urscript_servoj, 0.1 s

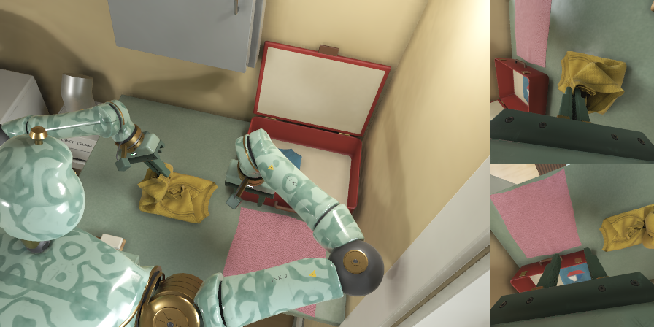R joints 147 65 -124 126 -106 100 -156, 420 -296 192, 9 0 -100, 1 100 0, 45. L joints 80 20 -68 102 106 -87 100, 475 -57 114, 0 -58 -82, 0 82 -58, 3. Torso joints 252. Base. Camera -136 -354 1114, 57 8 -81, 25 -96 8
servoj([2.5631, 1.1326, -2.1679, 2.1911, -1.8505, 1.7518, -2.7172]) # right
rq_move(151) # right
servoj([1.3910, 0.3554, -1.1884, 1.7801, 1.8584, -1.5136, 1.7473]) # left
rq_move(248) # left
set_torso([0.252])
set_base([0.000, 0.000, 0.0000])

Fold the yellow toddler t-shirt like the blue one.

servoj([1.3665, 0.3483, -1.1863, 1.7758, 1.8305, -1.4895, 1.7306]) # left
rq_move(255) # left
